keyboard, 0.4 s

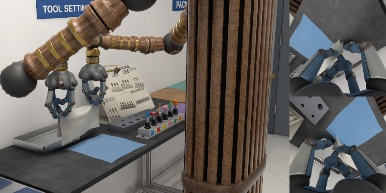R -233 465 1769, 0 100 -1, -54 0 -84, 0, tips 0 -39 179, 9 -1 177, 0 -26 113, -9 0 177. L -342 464 1596, 0 100 0, -55 0 -84, 0, tips 0 40 179, 10 -1 177, 0 26 113, -10 0 177. Base. Camera 648, 0 24 97, 100 0 0

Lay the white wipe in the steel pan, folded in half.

R> a25 r9 w15 i1 j2 L> a22 r13 w14 i2 j2
